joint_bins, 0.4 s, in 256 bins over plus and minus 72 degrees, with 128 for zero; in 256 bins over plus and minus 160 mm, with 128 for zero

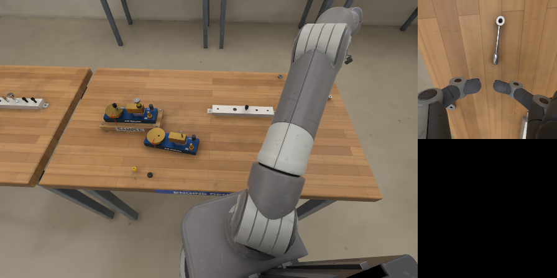R joints 36 55 -20 59 -6 82 128, 558 -509 61, 0 0 -100, -90 43 0, 20, tips 0 -23 158, 30 125 157, 0 20 160, -30 125 157. Torso joints 745. Base. Camera 6 137 720, 51 -15 -85, -28 -96 0

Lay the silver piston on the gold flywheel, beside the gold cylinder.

137 130 130 126 127 127 123 33 128 128 128 128 128 128 128 128 128 128 128 128 128 128 128 128
